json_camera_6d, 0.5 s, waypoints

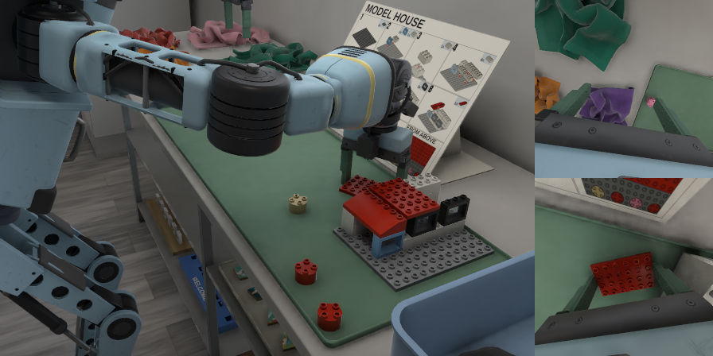R 192 15 931, 0 87 49, 80 30 -53, 95. L -82 -412 1384, 0 87 49, 44 44 -78, 110. Base. Camera 490, 0 -87 -50
{"right": {"position": [0.192, 0.015, 0.931], "rotation": [0.604, -0.395, 0.692, 0.797, 0.297, -0.526], "gripper": 0.095}, "left": {"position": [-0.082, -0.412, 1.384], "rotation": [0.898, -0.218, 0.382, 0.440, 0.444, -0.780], "gripper": 0.110}, "base": [0.000, 0.000, 0.000]}

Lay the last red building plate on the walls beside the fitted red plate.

{"right": {"position": [0.192, 0.005, 0.925], "rotation": [0.610, -0.392, 0.688, 0.792, 0.301, -0.531], "gripper": 0.085}, "left": {"position": [-0.082, -0.412, 1.385], "rotation": [0.898, -0.219, 0.382, 0.440, 0.444, -0.780], "gripper": 0.110}, "base": [0.000, 0.000, 0.000]}
